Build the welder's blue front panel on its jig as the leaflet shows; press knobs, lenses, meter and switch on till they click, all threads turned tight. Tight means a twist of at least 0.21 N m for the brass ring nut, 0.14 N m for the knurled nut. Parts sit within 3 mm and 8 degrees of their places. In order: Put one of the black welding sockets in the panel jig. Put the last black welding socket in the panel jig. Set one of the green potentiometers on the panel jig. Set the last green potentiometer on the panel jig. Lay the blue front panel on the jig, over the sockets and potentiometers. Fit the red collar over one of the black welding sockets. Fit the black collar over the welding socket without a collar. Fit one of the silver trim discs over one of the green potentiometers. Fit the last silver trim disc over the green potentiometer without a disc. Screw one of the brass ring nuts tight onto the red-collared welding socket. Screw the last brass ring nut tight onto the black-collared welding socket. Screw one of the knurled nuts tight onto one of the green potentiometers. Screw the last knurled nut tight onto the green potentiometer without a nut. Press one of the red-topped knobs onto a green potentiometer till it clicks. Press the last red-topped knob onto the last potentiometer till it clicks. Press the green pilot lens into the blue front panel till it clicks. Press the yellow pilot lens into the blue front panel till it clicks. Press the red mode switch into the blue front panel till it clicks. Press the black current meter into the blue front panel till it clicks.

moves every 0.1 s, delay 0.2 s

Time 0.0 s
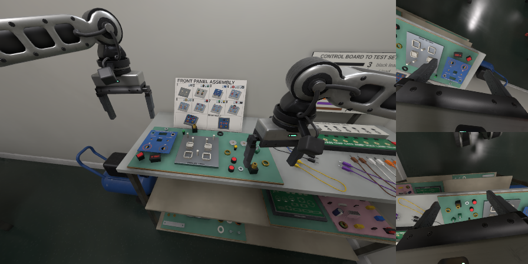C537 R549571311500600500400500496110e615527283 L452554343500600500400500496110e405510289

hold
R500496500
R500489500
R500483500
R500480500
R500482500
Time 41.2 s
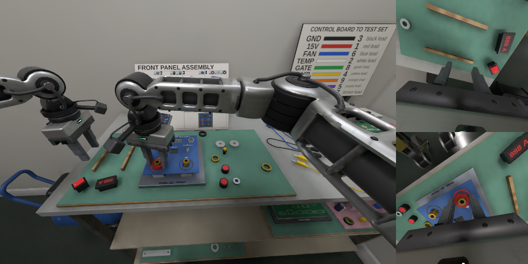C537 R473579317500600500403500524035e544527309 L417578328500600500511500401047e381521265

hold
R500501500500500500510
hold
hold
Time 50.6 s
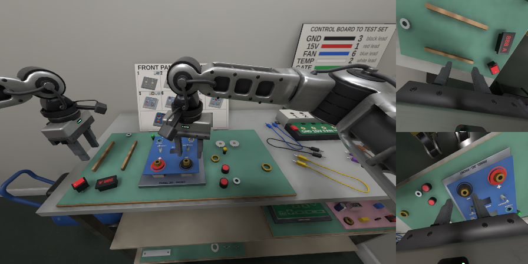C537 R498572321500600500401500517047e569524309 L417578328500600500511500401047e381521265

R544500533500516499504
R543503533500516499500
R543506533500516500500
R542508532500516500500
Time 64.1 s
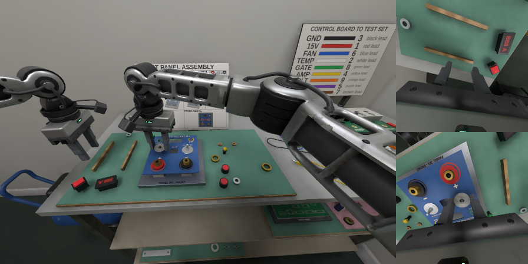C537 R471577332500600500401500512036e539527308 L417578328500600500511500401047e381521265

R500505500
R500505500
hold
hold
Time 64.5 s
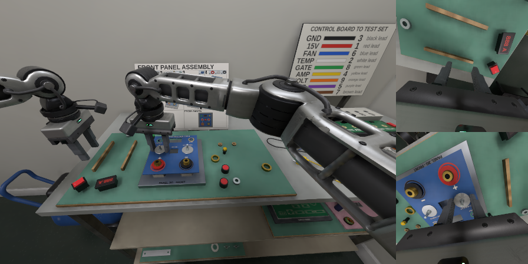C537 R471579332500600500401500512036e539528308 L417578328500600500511500401047e381521265

hold
R500500500500500500510
hold
hold
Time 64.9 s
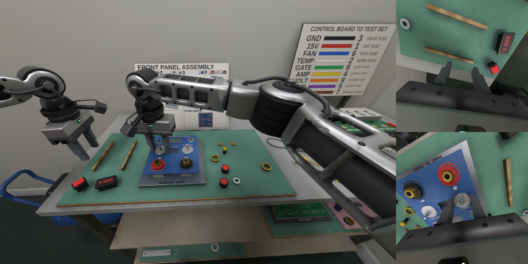C537 R471580332500600500401500512036e539529308 L417578328500600500511500401047e381521265

hold
R500495500
R500487500
R500481500
R500480500
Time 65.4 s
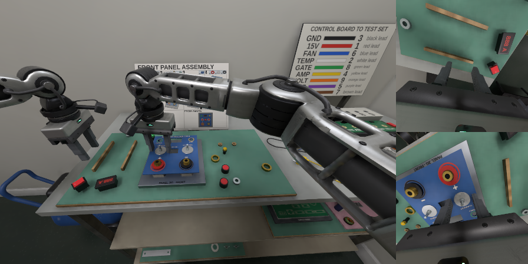C537 R471579332500600500401500512046e539528308 L417578328500600500511500401047e381521265

R510484499500499500500 L505498500
R529488498 L513495501
R545492497500499500500 L526493502
R551495496500498500500e554497504 L539493502
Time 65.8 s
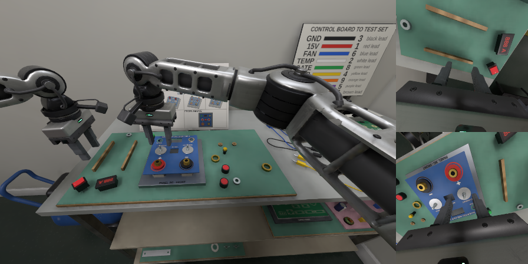C537 R474571332500600500401500511046e541524308 L418577328500600500511500401047e382521266

R553497495e555498500 L548494502
R554499495499498500500e554499496 L551495502
R553500495499498500500e551502493 L553496503
R553501496499498499500 L553497503
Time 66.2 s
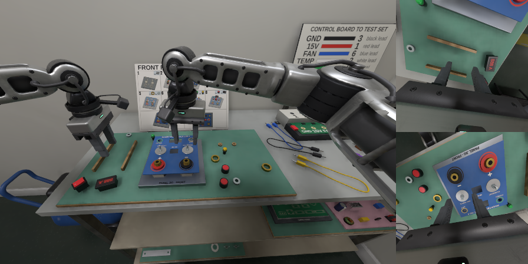C537 R496569330500600501400500509046e562523310 L435574329500600500511500401047e387518273

R553502496500498499500 L553497503500499500500
R553503495500498500500 L552498502e534490526
R553503495499498500500 L552499502e537490524
R553503496499498499500 L553499502
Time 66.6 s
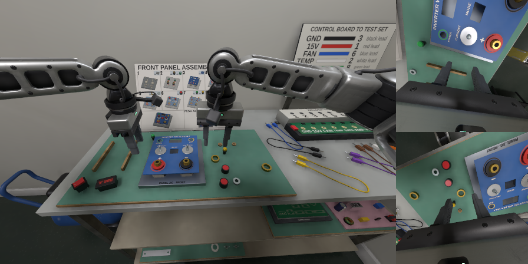C537 R518570328500600501400500506046e584525305 L458573330500600500512500401047e399514285

R552504496 L553500503
R552505496500498500500 L552500503
R552507495 L552501503
R550508495500498500500e532503467 L553502502
